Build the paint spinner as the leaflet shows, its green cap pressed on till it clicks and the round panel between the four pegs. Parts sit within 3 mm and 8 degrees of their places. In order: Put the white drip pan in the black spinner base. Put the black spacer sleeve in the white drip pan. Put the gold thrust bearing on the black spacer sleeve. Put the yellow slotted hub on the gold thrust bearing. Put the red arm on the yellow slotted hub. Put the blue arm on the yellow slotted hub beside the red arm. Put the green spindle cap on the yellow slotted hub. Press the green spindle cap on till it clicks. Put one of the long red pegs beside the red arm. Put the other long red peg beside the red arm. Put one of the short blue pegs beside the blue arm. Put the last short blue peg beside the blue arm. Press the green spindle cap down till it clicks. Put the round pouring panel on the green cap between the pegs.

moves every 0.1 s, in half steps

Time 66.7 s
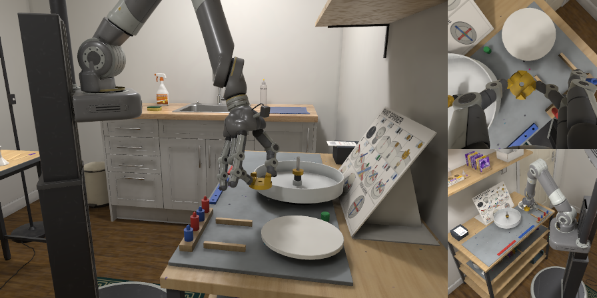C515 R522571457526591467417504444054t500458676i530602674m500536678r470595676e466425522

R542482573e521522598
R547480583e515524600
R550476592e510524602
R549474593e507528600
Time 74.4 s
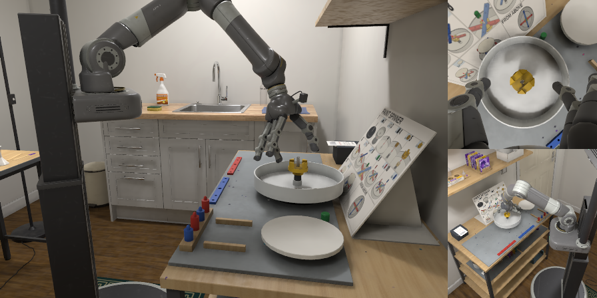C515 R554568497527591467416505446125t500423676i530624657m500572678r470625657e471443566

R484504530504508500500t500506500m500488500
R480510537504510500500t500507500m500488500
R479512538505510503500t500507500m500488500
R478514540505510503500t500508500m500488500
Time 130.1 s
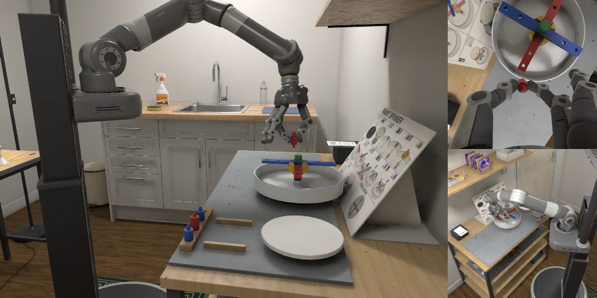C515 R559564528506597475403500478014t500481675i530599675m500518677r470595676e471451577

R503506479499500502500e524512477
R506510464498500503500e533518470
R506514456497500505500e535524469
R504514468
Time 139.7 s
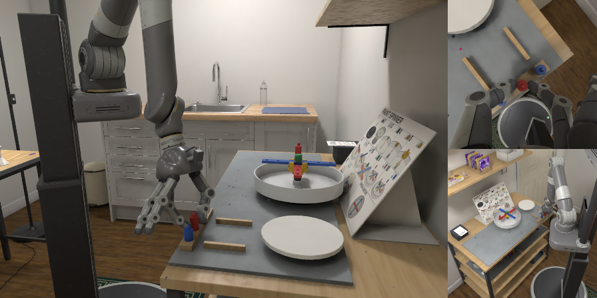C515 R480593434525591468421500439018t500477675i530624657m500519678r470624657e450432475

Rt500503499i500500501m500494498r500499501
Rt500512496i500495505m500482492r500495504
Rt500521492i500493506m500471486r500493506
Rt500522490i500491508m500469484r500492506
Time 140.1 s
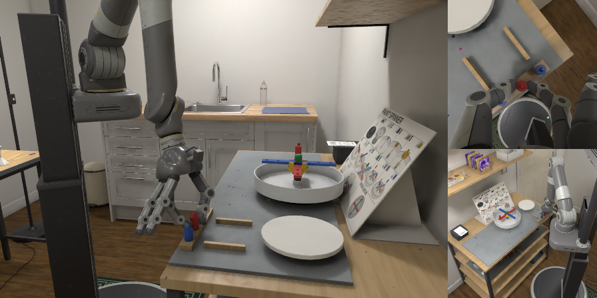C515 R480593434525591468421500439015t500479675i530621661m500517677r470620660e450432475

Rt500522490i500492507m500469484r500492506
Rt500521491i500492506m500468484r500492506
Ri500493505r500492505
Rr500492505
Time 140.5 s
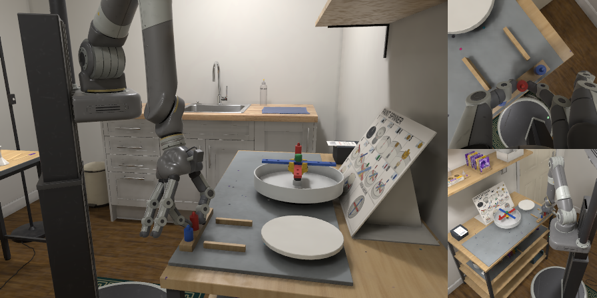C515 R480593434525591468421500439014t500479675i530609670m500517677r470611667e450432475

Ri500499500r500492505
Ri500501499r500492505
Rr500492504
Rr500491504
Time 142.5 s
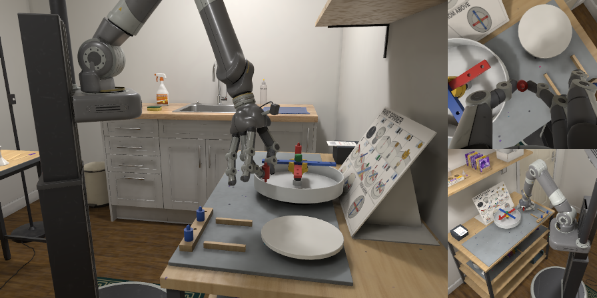C515 R528571465527592470425500434014t500479675i530603673m500517677r470595676e466425524

R579474555498496499500e525522550
R570478550498496499500e523524545
R551484535
R531488522
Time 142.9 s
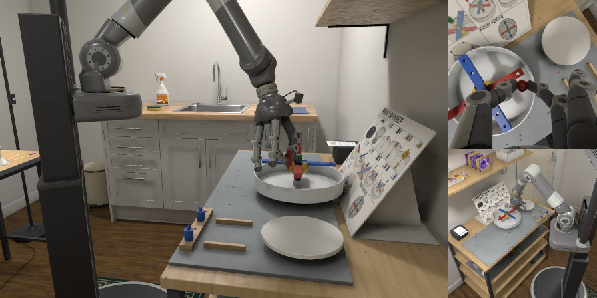C515 R544566475527591470427500432014t500479675i530603673m500517677r470595676e469429535

R512494511
hold
hold
R500502496
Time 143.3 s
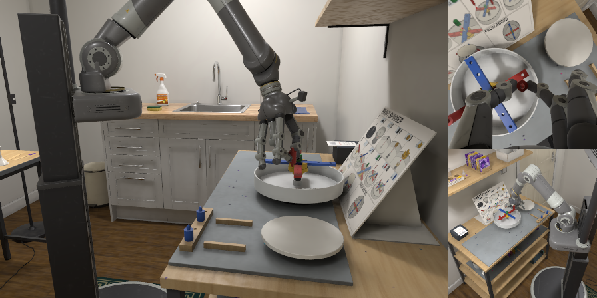C515 R546565476528591470427500432014t500479675i530603673m500517677r470595676e469429537

R506506490
R511510483499500502500
R513512480498500503500
R510512487
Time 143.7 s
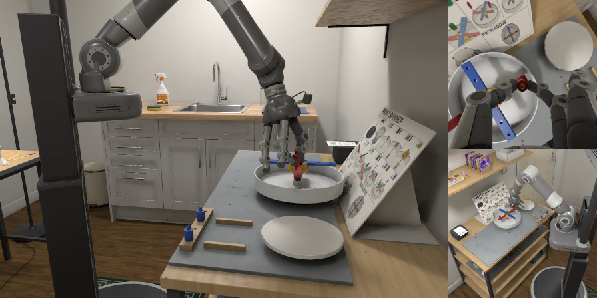C515 R549567473526592470427498432014t500479675i530603673m500517677r470595676e472432535

R502510497
R496504503498500499500
R496500503
R496504503
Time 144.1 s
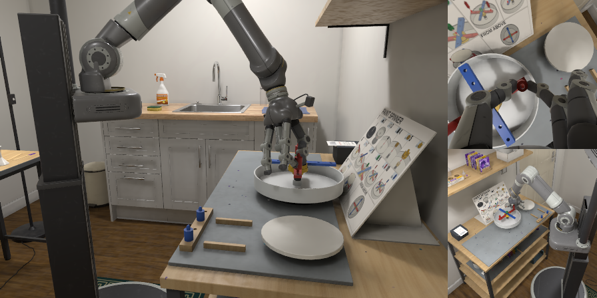C515 R549568472526591469427498432014t500479675i530603673m500517677r470595676e473433535

R497510501
R497512498503500499500
R497510498505500498500
R497508498508500498500
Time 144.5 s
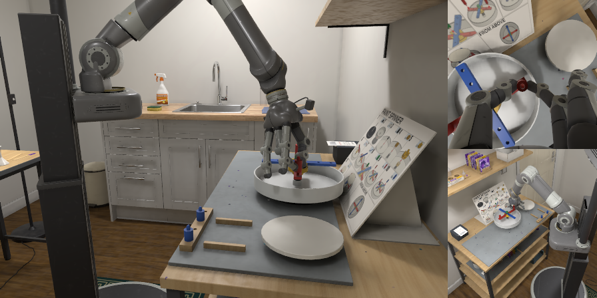C515 R549570472527592471427499432014t500479675i530603673m500517677r470595676e474434532

R497506498507500499500
R497504498
hold
hold
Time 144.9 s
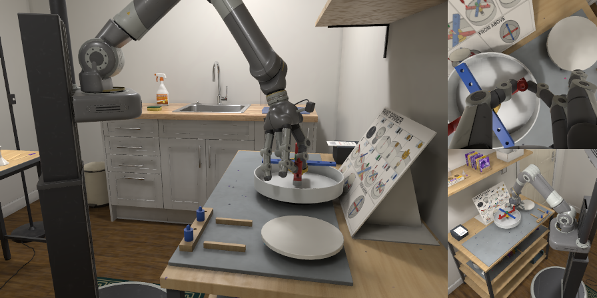C515 R549571471527593474427502432014t500480675i530603673m500517677r470595676e474433529

R497506501503500499500
R497512498505500498500
R497516498506500497500
R497520501505500498500
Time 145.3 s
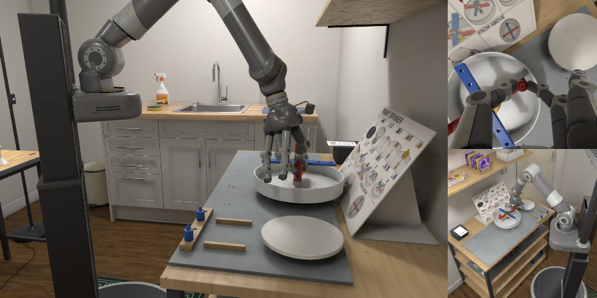C515 R549572471528593477427505432014t500480675i530603673m500517677r470595676e473433524

R496522500507500499500
R496524500507500499500
R497524498507500499500
R496524500505500498500
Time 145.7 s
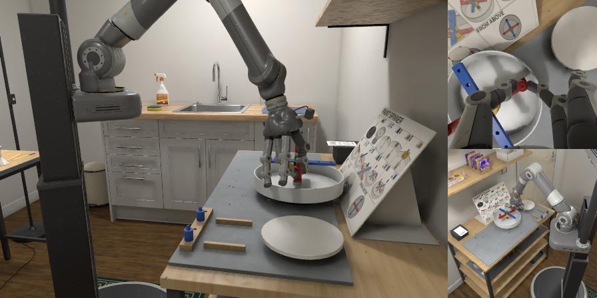C515 R549575471529594481427509432014t500480675i530603673m500517677r470595676e473434518

hold
R496516500502500501500
hold
hold
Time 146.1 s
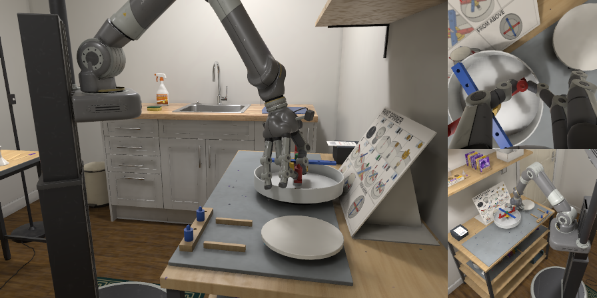C515 R549575471530594482427511432014t500480675i530603673m500517677r470595676e473434516

hold
hold
hold
hold
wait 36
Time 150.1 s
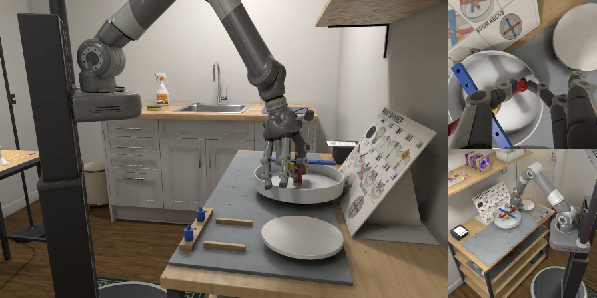C515 R550575471530594483427511432014t500480675i530603673m500517677r470595676e473434516

R495512502496500503500
R495506504491500504500
R496496507486500504500
R498486508482500504500
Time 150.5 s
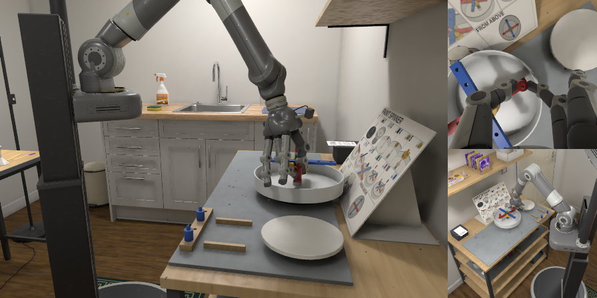C515 R549574471528593476427504432014t500480675i530603673m500517677r470595676e474434523

R498484508484500505500
R498488508487500502500t500516494i500504498m500475489
R498494503t500505498i500501499m500491497
Rt500499500i500499500m500501500
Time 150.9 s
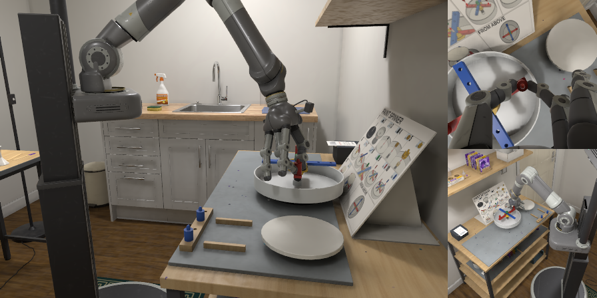C515 R549572472527591469427498431015t500479675i530604673m500517677r470595676e475435534

Rt500498500i500499501m500502500
Rt500497500i500496502m500503500
Rt500496500m500503500
Rt500494500i500511493m500507500r500513493
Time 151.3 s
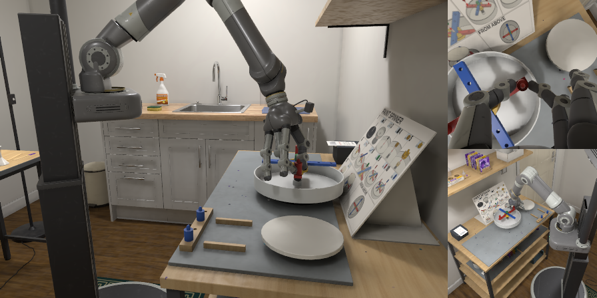C515 R549572472527591469427498431023t500475675i530600675m500521678r470595675e475435534

Rt500496500i500516490r500520489
Ri500518487
Rt500498500i500512491r500516489
R497498501t500499500i500509492r500511492
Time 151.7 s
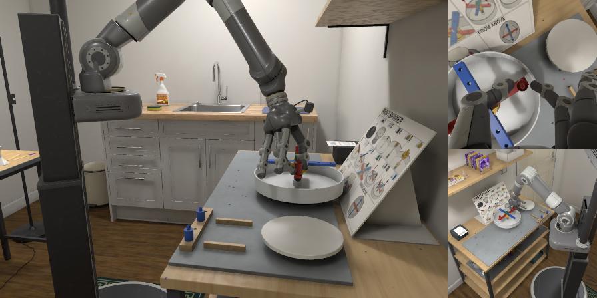C515 R549572472527591469427498431032t500471675i530619662m500527678r470618663e475435534

R497484501i500507493r500509493
R497468501
R489446499i500503498
R476434494r500501499
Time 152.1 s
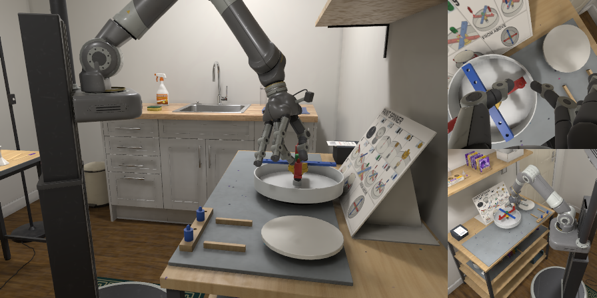C515 R548563471527591469427498431032t500471675i530625657m500527678r470624658e471431535

R445464483
R414506469
R402528462
R400534461
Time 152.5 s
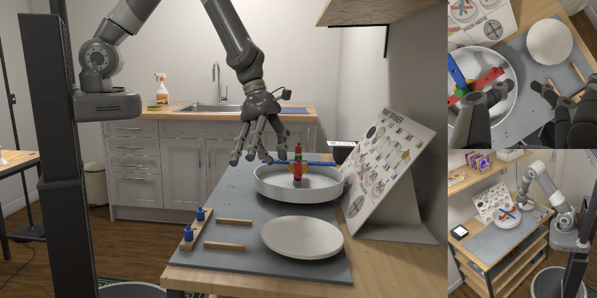C515 R530564464527591469427498431032t500471675i530625657m500527678r470624657e463424529

R400536463
R400536465501502498500
R400536465
R400536461
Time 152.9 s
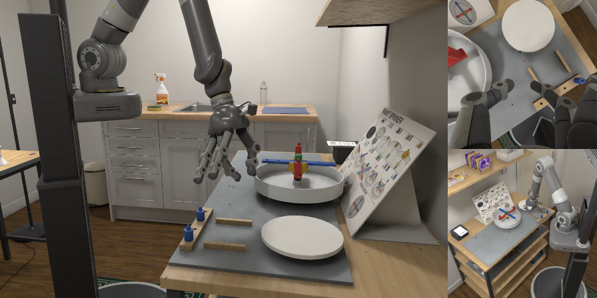C515 R511571457527591469427499432032t500471675i530625657m500527678r470625657e457420512

R402536462e473506412
R401534464503500499500e473510416
R405534466e473514416
R414536470
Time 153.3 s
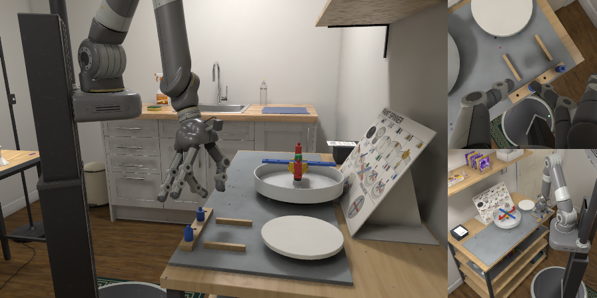C515 R490578449528591470427500432032t500471675i530625657m500527678r470625657e449421494

R443536480
R473532492
R489518499
R497506501
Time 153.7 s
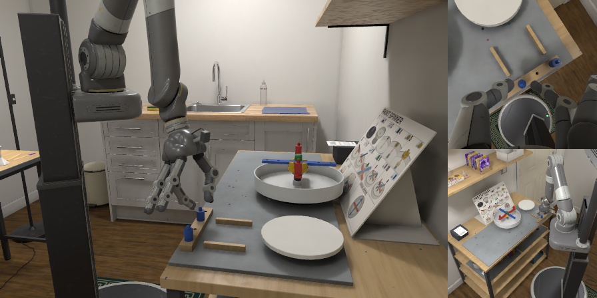C515 R483584446528591470427500432032t500471675i530625657m500527678r470625657e448424486

hold
hold
hold
hold
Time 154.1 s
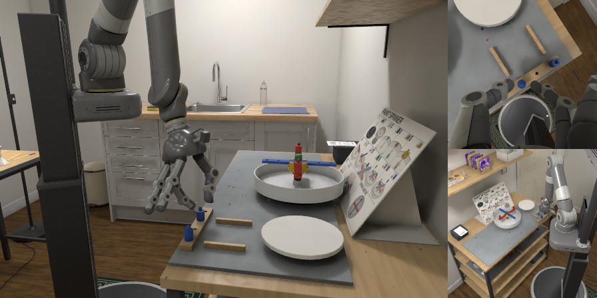C515 R483585446528591470427500432032t500471675i530625657m500527678r470625657e449425486

R496508503
R495518502
R496530503
R497534501
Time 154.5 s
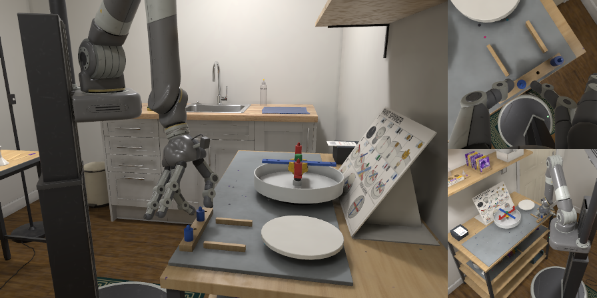C515 R482589446527592471427500432032t500471675i530625657m500527678r470625657e451428483

R497528501
R496516503
R496508503
hold
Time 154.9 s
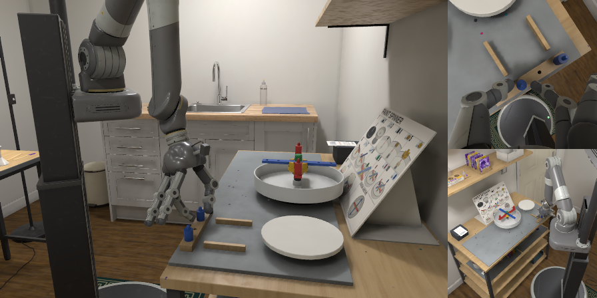C515 R482592446528591470427500432032t500471675i530625657m500527678r470625657e454431481

hold
Rt500503500m500497500
Rt500504500m500496500
hold
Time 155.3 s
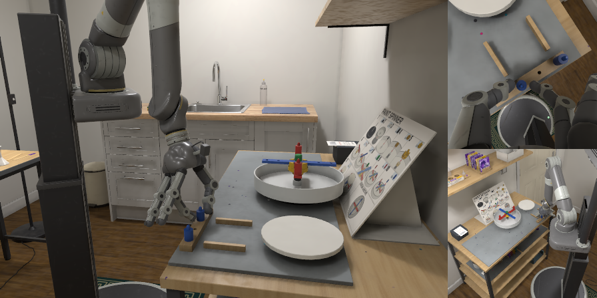C515 R482592446528591470427500432027t500474675i530625657m500524678r470625657e454431481

Rt500504500m500496500
Rt500504500m500496500
Rm500496501
Rt500504501m500496501
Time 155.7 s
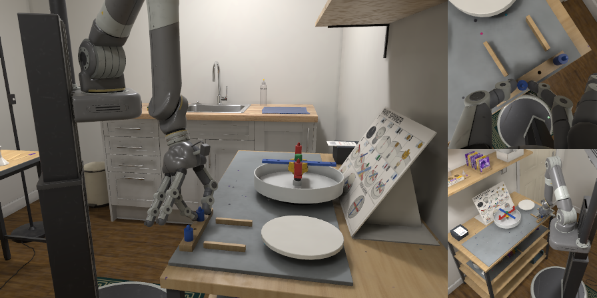C515 R482592446528591470427500432020t500477675i530625657m500520678r470625657e454431481

Rm500495500
Rt500499500m500498499
Rt500508497i500498502m500486494r500497503
Rt500516493i500494505m500474488r500493506
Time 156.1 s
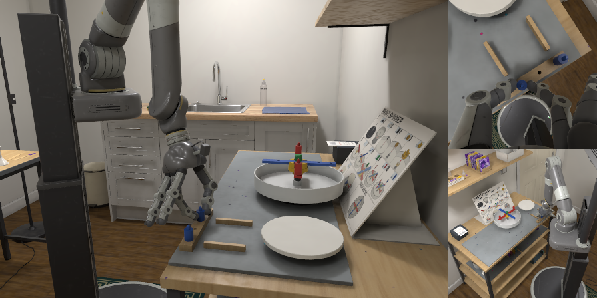C515 R482592446528591470427500432016t500478676i530624658m500517678r470623658e454431481

Rt500522490i500492507m500467483r500493506
Ri500492506r500492506
Rt500522491i500492506m500468484r500492506
Ri500492506r500492506
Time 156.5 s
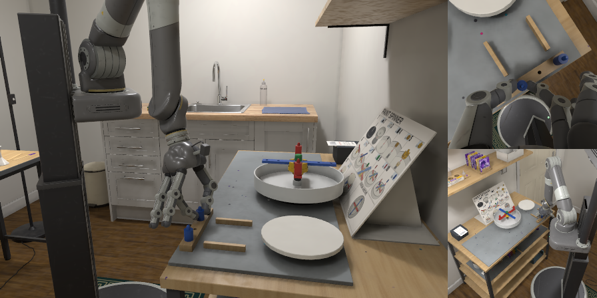C515 R482592446528591470427500432014t500480675i530614666m500517677r470613666e454431481

Ri500492505r500492505
Rt500521491i500492505r500492505
R496498503r500493504
R496486503i500493504r500492504
